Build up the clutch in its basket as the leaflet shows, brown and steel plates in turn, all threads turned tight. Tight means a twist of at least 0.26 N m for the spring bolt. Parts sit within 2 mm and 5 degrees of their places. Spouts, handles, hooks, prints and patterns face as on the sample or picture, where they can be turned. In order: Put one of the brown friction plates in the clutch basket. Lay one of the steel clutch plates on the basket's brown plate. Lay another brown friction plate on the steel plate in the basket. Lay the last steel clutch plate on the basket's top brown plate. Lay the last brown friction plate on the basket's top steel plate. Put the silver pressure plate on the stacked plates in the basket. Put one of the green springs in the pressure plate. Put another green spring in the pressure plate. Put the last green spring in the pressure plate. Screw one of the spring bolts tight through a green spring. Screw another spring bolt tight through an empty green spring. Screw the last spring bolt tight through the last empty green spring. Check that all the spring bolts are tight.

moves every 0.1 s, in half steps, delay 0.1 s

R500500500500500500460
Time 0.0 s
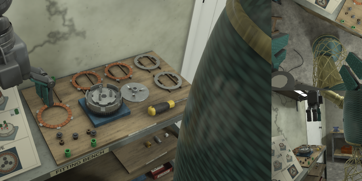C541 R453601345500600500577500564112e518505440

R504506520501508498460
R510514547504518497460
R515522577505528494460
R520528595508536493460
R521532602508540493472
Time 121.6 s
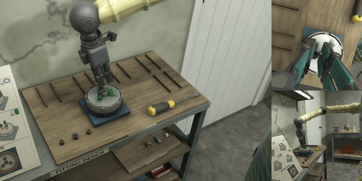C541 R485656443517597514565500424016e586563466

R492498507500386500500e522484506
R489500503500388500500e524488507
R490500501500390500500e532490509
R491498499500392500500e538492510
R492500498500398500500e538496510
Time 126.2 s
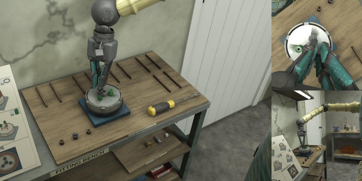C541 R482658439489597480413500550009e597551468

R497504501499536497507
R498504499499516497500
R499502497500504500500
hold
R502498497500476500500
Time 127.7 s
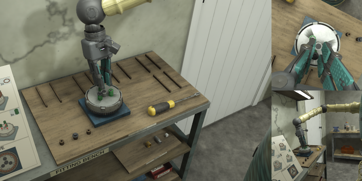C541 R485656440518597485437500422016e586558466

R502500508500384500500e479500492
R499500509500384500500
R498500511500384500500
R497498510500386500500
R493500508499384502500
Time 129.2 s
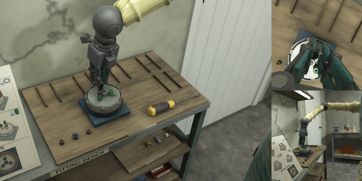C541 R481656443483598514564500577016e596549468

R497504494499416502500
R499504495499438502500
R499506497500472500484
R498506499
hold
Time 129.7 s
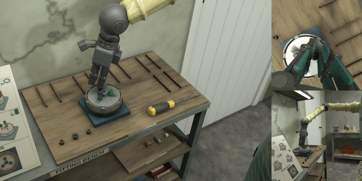C541 R480658442478597503517500599010e599551469

R500504500500500500500
hold
hold
R501504503500530500500e494502499
R501504505500562500500
R503504506500578500500
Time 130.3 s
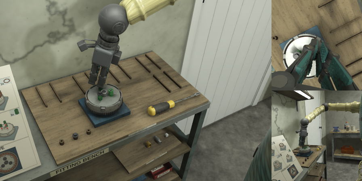C541 R480658443479597507532500595009e598551468

R504504505500584500500
R504504505500590500500e468498491
R507504504498596499500
R508504502500598500500
R509504501500602500500
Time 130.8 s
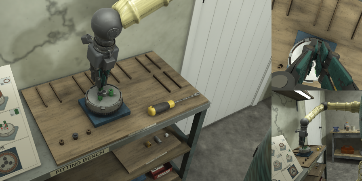C541 R482658444491598520591500542009e590548466

R510504499500608500500e467506490
R511504497500612500500e468512491
R509504496501616498500e470514492
R508504493501618498500
R508504491500620500500
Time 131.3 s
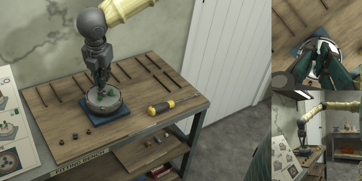C541 R484658444513598518582499443009e582551463

R506504490502618501500
R504504489503620499500
R503504488501620498500
R500504488501620498500
R497504489501616498500
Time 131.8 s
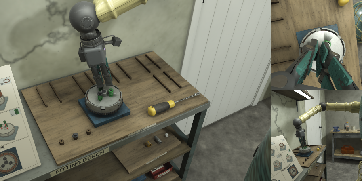C541 R486658441522597496485499401009e582553464

R494504490501616498500e525506510
R493504492501612498500e525504510
R492504493501610498500
R491504495501610498500
R490504497499606497500
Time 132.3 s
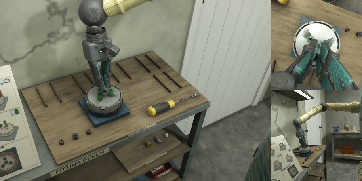C541 R484658439508597479407499464009e589551466

R489504498499602497500
R491504499499598497500
R492504502501594498500
R495504501499578497500
R495504501498558499510e499480495
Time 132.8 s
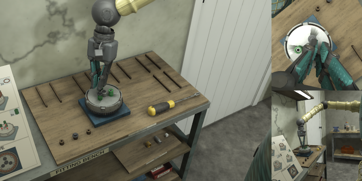C541 R482658440488597481415500552009e593542465

R497504501498532499507
hold
R500502500501502498500
R501502498501498498500
R502498497500470500500
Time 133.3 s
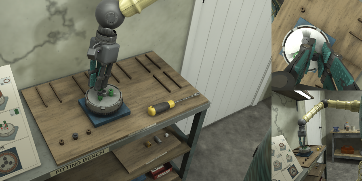C541 R481658440485597483427500568017e593540465

R505494496500434500500
R506492497500414500500
R508494498498406499500
R508494498498404499500
R508496498500400500500
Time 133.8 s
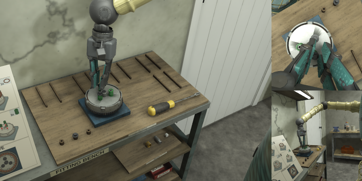C541 R483657439499597477400501507016e591549466

R509498501499396502500
R510500503500394500500
R506500506500390500500
R505500507500390500500
R505500507500388500500
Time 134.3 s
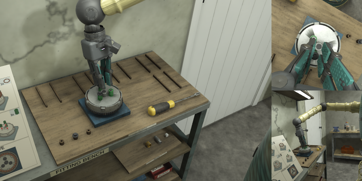C541 R485656440519597486441500419016e584552464

R502500508500384500500e481504493
R501500510500384500500
R498500511500384500500
R495498509500384500500
R494498506499384502500
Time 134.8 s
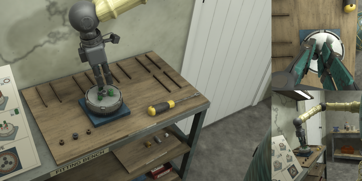C541 R485656443521597510545499411016e581551463

R493500505499386502500
R492500507500386500500
R491500504500388500500
R491500499499390502500e539498513
R492500498499396502500e539504513
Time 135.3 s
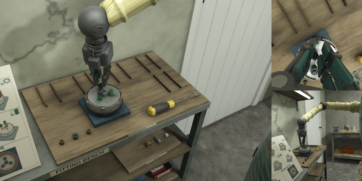C541 R483656444501598522600499498016e588549465

R492500498500400500500e529478505
R491500495500402500500e519468499
R491500492500406500500
R495502493500410500500
R498504496499414502500
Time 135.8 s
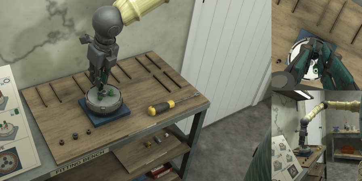C541 R481657443483598514561500579016e595546467

R499504495499420502500
R499506495500446500500
R498506496500480500484
R497504498
R498502499500500500500
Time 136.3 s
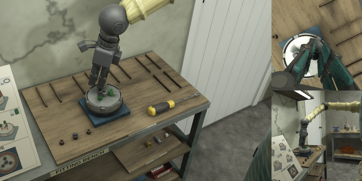C541 R480658442478598503517500598014e598548468

hold
hold
hold
R501504503500530500500
R501504505500562500500e482494494
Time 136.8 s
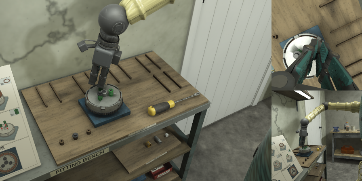C541 R481658442478598505525501597009e597548468

R501504505500578500500
R503504506500586500500
R503504506500590500500
R506504506500596500500e465500489
R507504504500600500500e467504490
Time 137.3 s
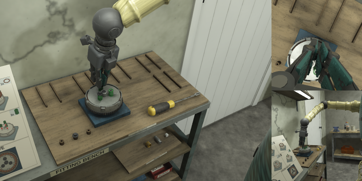C541 R482658444489598519587500549009e590545465

R508504502500602500500e463502488
R509504501500606500500e463504488
R510504499501612498500e463508488
R511504497503616499500
R510504494503618499500
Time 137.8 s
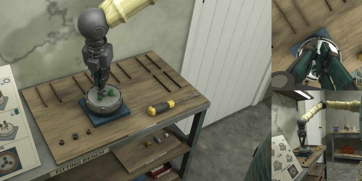C541 R484658444511598519588499452009e581546462

R508504493503620499500
R508504491503620499500
R506504490501620498500
R503504490501618498500
R500504488501620498500
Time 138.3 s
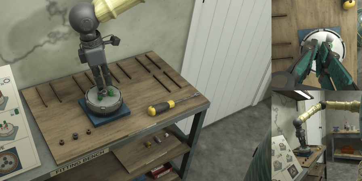C541 R485658442522597498496499400009e579548462

R497504489501618498500
R497504489501618498500
R494504490501618498500
R493504492501616498500e527492509
R491504495499614497500
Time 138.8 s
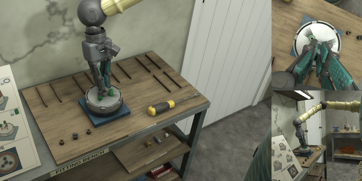C541 R484658440509597479409499458009e585546464

R490504497499608497500
R492504498499604497500
R491504499499600497500
R493504500499592497500
R493504500499574497500
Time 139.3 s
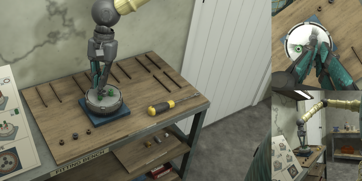C541 R482658440488597480413500549009e589537463

R496504500499552497510
R497504498499526497507
hold
R500502500500502500500
R501500498500492500500
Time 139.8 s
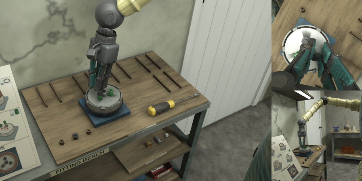C541 R481658440485597483427501569016e588532461

R504498498500456500500
R506494497500424500500
R508492498500408500500
R508492498500400500500
R508496498500398500500
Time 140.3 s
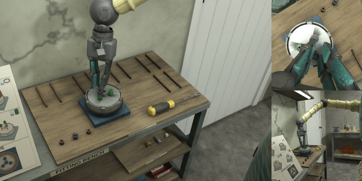C541 R483657439499597477400500507016e589542464

R509498501500396500500
R508500502500392500500
R507500504500390500500
R507500504500388500500
R505498507500388500500
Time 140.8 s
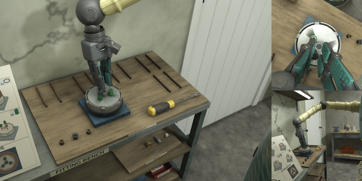C541 R485657440518597487442500419016e582548463

R504500509500388500500
R501500510500390500500
R499500509500388500500
R498500508500388500500
R495500509500390500500
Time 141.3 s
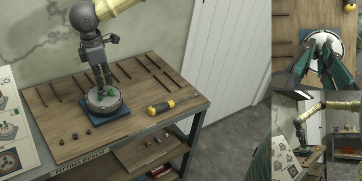C541 R485657443521597509543499410016e579547462

R493498508500388500500
R493498505500388500500
R491502504500388500500
R490504501499390502500e536502514
R491504499499392502500e538508515
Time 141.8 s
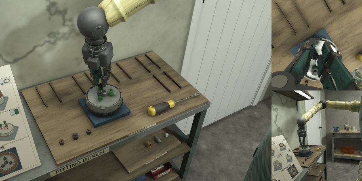C541 R483657444502598522600500493016e584545463

R493506500500408500500e534506513
R497508498500452500500
R499508497500486500484
hold
hold
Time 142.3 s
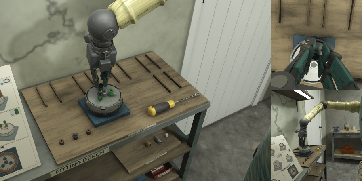C541 R482658444492598521594500535016e589546465

hold
hold
R500502500
hold
hold
